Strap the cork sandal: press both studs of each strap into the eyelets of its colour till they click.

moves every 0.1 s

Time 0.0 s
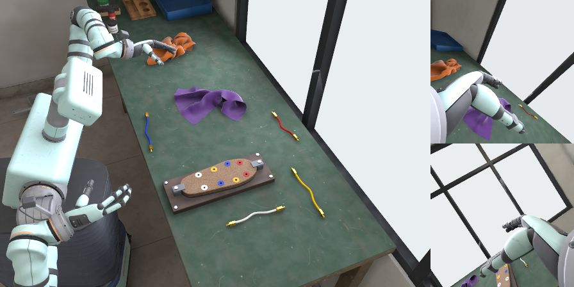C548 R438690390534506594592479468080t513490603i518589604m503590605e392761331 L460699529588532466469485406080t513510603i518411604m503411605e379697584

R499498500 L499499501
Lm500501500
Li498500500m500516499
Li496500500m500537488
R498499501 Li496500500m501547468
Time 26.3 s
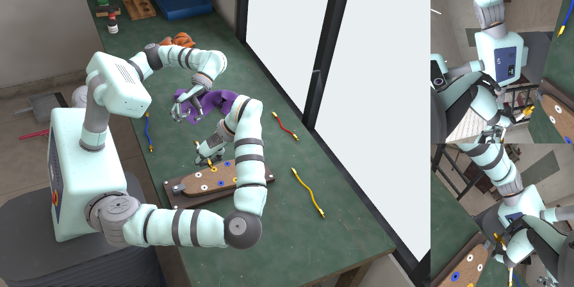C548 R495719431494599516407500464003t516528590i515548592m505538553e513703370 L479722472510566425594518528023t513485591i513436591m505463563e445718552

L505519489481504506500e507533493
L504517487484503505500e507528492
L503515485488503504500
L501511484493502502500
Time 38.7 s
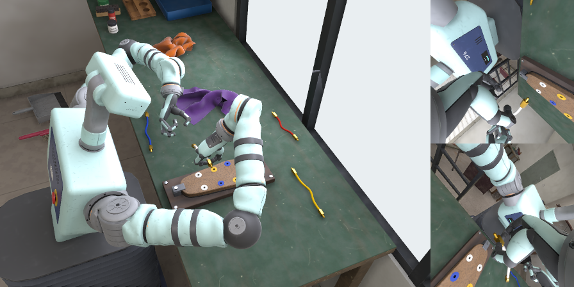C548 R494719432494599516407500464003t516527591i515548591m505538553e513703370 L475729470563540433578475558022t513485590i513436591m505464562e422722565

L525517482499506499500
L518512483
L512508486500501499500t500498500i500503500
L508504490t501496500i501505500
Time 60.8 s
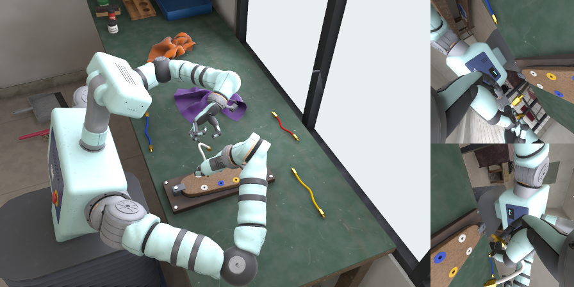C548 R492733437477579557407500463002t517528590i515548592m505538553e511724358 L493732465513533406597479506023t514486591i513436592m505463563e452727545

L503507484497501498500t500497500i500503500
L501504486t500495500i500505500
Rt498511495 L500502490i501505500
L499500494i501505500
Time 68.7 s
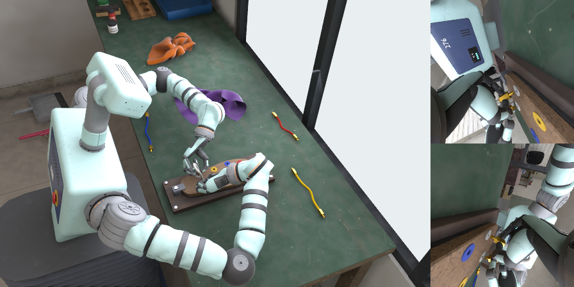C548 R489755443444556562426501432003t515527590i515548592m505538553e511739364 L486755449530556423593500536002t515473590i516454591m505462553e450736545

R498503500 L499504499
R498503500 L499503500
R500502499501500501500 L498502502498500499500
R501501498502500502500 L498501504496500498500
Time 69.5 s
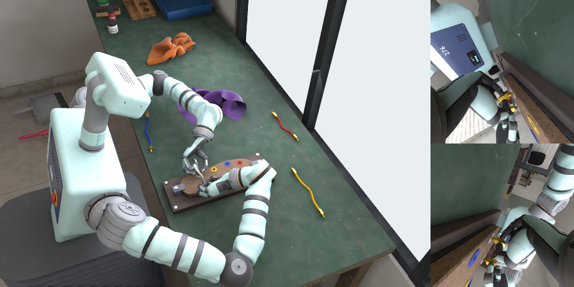C548 R489756441441549564426501432003t514527591i515548592m505538553e510741363 L486756450532544416593500536002t514473590i516454592m505462553e446742547

hold
L500501503
R501500499501501500500 Lt505489495
hold
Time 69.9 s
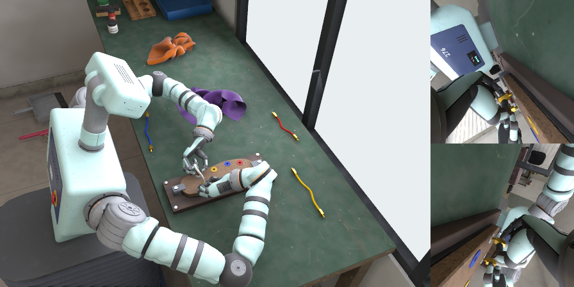C548 R490756441441547565426501432003t514527591i515548592m505538553e510742362 L486756451532543416593500536002t513473590i516454592m505462553e446743547

R500500500500500500500
hold
hold
R500502500t504514492i503488492 L499503502t504486493i503513491
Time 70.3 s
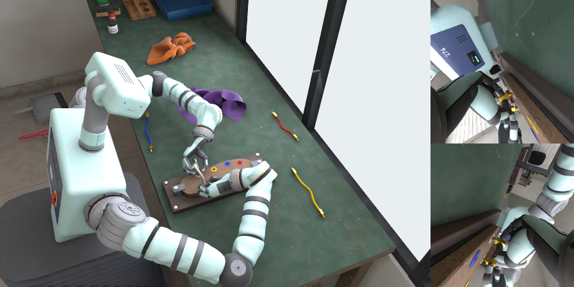C548 R490756441441547565426501432003t513527591i515548592m505538553e510742362 L486756451532543416593500536002t514473590i516454592m505462553e446743547

R500504500t505520487i504482487 L498505503t505479488i505519485
R500506500t505521486i504481486 L499507503t505478487i505520484
R501506500t506523485i505480485 L499507503t506477486i505521483
R501507500 L500507503t507478486
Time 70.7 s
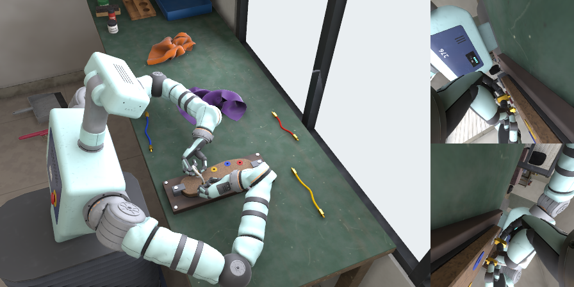C548 R489758441441547565426501432002t513528591i515548592m505538553e510742362 L485758451532543416593500536001t511472590i516454592m505462553e445744547

R501508500 L500508503t506478486
Rt505523485i505479485 L501507503
hold
hold
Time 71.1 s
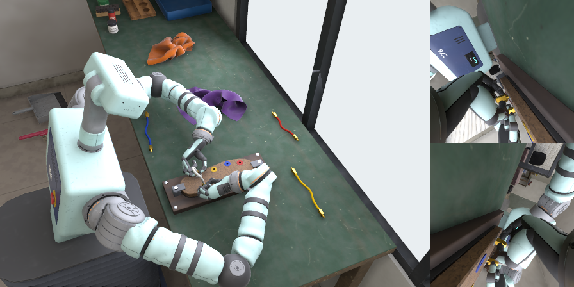C548 R490759441441547565426501432002t512527591i515548592m505538553e510742362 L485759451532543416593500536000t509471590i516454592m505462553e445744547

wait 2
R500502500t503513493i502488493 L500502501t505489494i503512493
R499500500t501500500i500499500 L499500500t501500500i500501500
Rt500499500i500501500 L499500500t500501500i500499500
R499499500t500498500i499502500 Lt500501500i500499500
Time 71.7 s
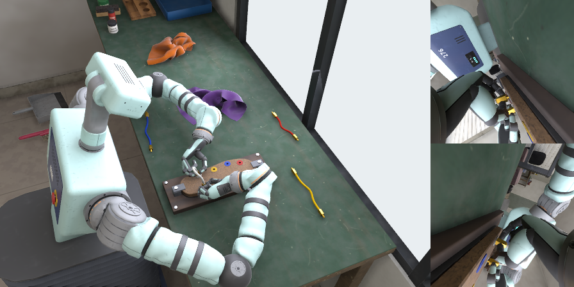C548 R490759441441547565426500432003t512527591i516548593m505538553e510743362 L485758451532543416593500536002t508472590i515453593m505462553e445744547

R499498499t500497500i499502499 L498498501t501502499i500499499
R500496497t500496500i499503500 L497496503i500498499
R504492493t501496500i499506500m500499504 L496493506t503506500i499492499m500501503
R508488490t502499500i500504500m500500505 L495491508t504504501i499494500m500501505e495494506
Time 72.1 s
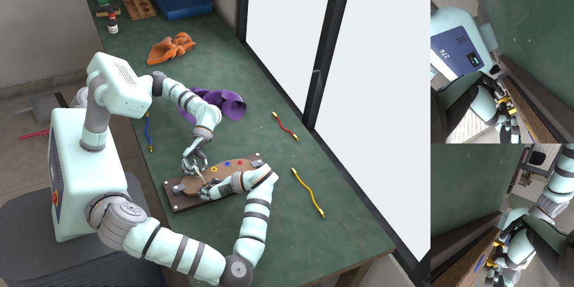C548 R491758440441547565426501432008t512524591i515551592m505538553e510741360 L485758452533543416593500536006t509475589i515451592m505462553e444743549

R510484488t502496499i499506499m500500505 L496493506t504507501i499492500m500500505e496495504
R510483488m500500505 L497496503499500500500t503502501m500500505e498498502
R507488492t501498500m500499504 L498498501m500500505
R503493496m500499504 Lt501499500
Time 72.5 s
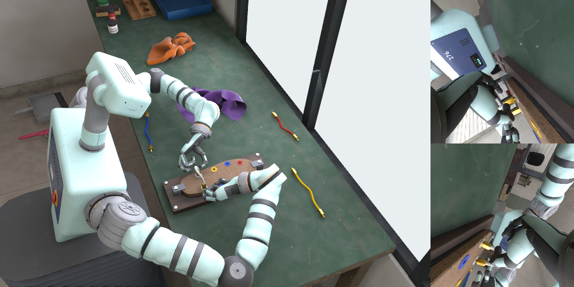C548 R495752435441547565426501433014t514520590i514557592m505537559e510736358 L484756454533542416593500536016t513481591i514442592m505463559e443742550

R500496498
Lt501500500
hold
L499499500
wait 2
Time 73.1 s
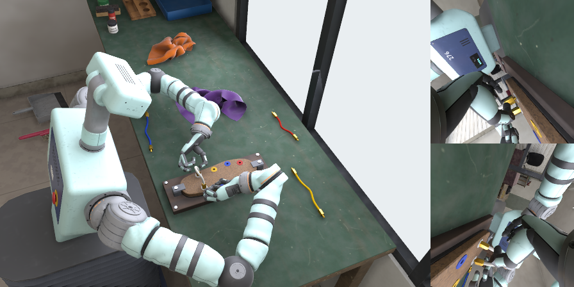C548 R496751434441547565426501432014t514521591i514558592m505536562e510736357 L484755454533542415593500536015t514480591i514441592m505463562e443742550

hold
L499499499501500500500t500497500i500503500
L500498498502500501500t500497499i500503499
L502498496505500502500t501490496i502509496m500500498
L503498493507500502500t500498500i500501500m500500501
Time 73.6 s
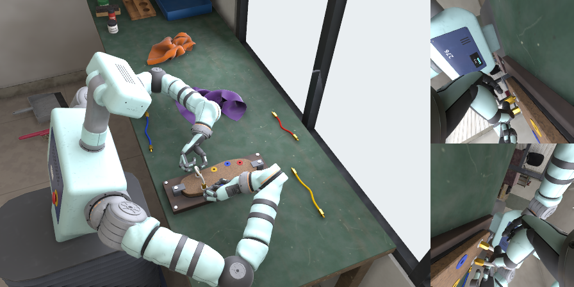C548 R496751434441547565426501432014t514521591i514558592m505536562e510736357 L485755453532546417593500536009t514476590i515445590m505463562e445740549

L504497492508500502500t501494498i501507498m500500499
L504497493507499503500t500503502i499498502m500500501
L502498495505500502500t500499500i500503500
L500499497503500501500t500503502i500497502
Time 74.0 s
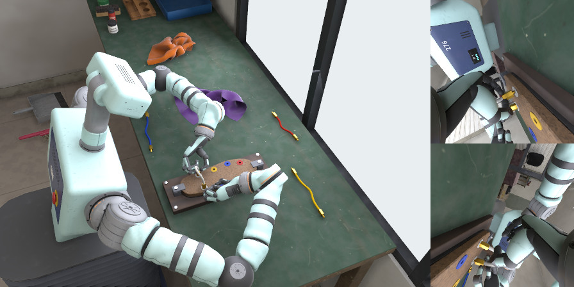C548 R496751434441547565426501432014t514521591i514558592m505536562e510736357 L487755450530555422593500536006t515474590i515448591m505463562e450736546

Lt500502501i500498501
hold
L499498500t500501500
Lt500495500i500505500
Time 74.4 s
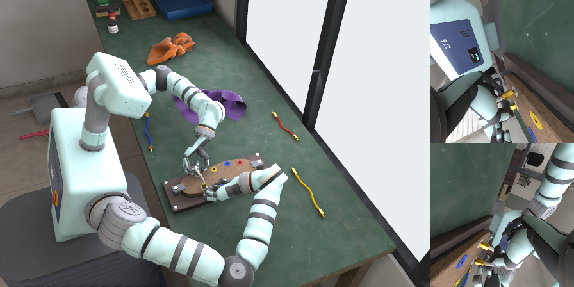C548 R496751434441547565426501432014t514521591i514558592m505536562e510736357 L487755450530556423593500537008t515476591i515446592m505463562e450735546

hold
Li500505500
Li501505500
Lt501499498i501504498
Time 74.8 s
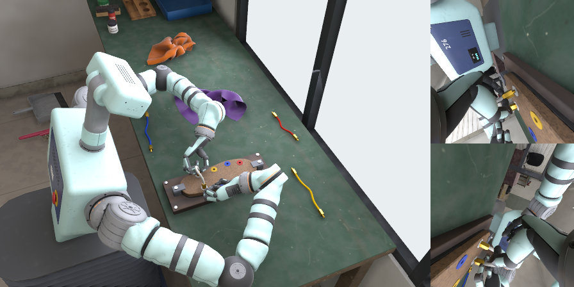C548 R496751434441547565426501432014t514521591i514558592m505536562e510736357 L487755450530556423593500537002t514472591i515451592m505463562e450735546

Lt501492494i502510493m500500498
Lt502485490i503515489m500500497
Lt502481489i504518488
L499499501t503480487i505519486m500500497
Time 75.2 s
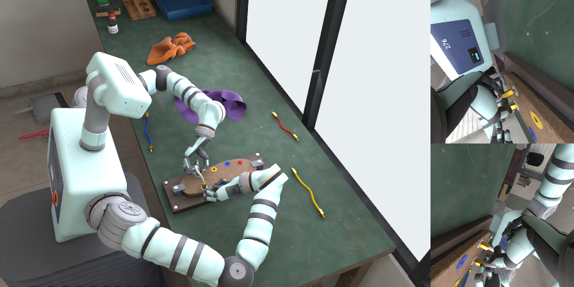C548 R496751434441547565426501432014t514521591i514558592m505536562e510736357 L487755450530556423593500537001t515471590i515453591m506463559e450735546

L499499503i505520486
L499500504t503479487m500500497
L499501506t503479486
L499502507t503478486i505521485m500500497
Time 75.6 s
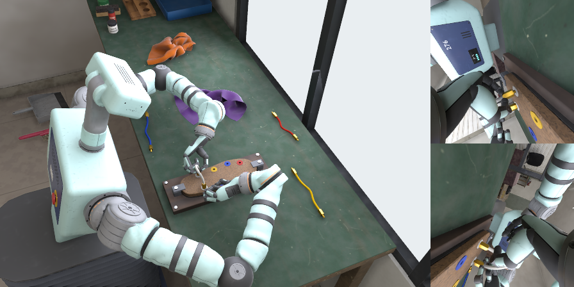C548 R496751434441547565426501432014t514521591i514558592m505536562e510736357 L487755451530556423593500536000t514470591i515452592m506463556e450735546

L499504506
L500506504
L500508504t504478484i505523483m500499498
L500509503
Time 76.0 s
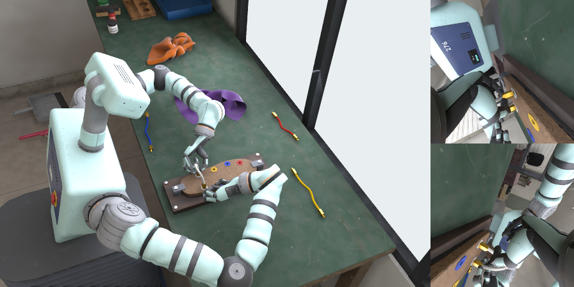C548 R495751434441547565426501432014t514521591i514558592m505536562e510736357 L486756451530556423593500536000t513470591i515452592m506462554e449735547

L500508503
L500508503
L500509503
L500508502
L500508502
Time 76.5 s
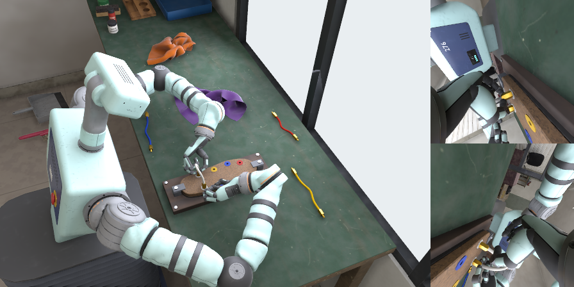C548 R495751434441547565426501432014t514521591i514558592m505536562e510736357 L487757451530556423593500537000t511469591i515451593m506462553e449736547

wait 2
L500504501t506480487i505522484
L499500500t505490494i503512492m500501504
Lt504502499i500499498m500500506
L499500500t503507500i499493499m500501508
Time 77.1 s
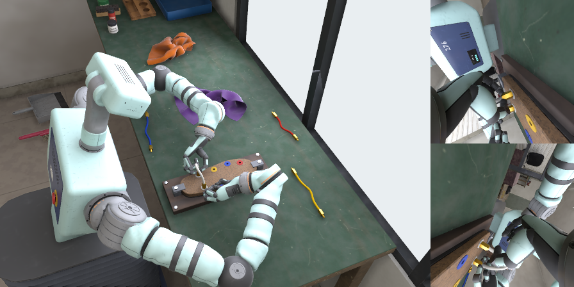C548 R496751434441547565426500432014t514521591i514558592m505536562e510736357 L487757451530556423593500537001t512470590i515451592m506463556e449736547

L499499502t503507500i499493499
L498497504t502506501i499494500
L495491508t501502500i500498500m500500502
L493486512t500503500i500497500
